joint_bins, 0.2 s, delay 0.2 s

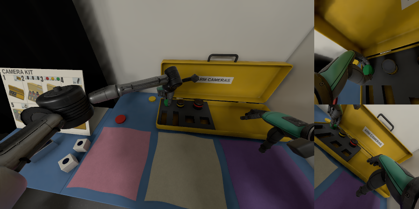R joints 2 29 24 144 42 -85 5, 437 -287 868, 21 5 -98, 96 15 21, 96, tips 15 -12 123, 21 106 124, 4 106 125, -13 107 122, -28 104 102. L joints 92 18 -84 80 45 -85 83, 635 26 815, -4 -2 -100, -94 -34 4, 29, tips 14 -24 124, 24 -67 125, 6 -69 124, -10 -43 56, -22 -42 51. Torso joints 162. Base. Head 8 30. Camera 189 13 1207, 72 12 -68, 14 -99 -3

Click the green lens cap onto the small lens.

128 128 128 128 128 128 128 255 128 128 128 128 128 128 128 128 128 128 128 128 128 128 128 133 129 124 129 133 129 130 38 128 131 130 128 126 129 128 126 129 128 128 128 128 128 128 128 128 128 128 128 128
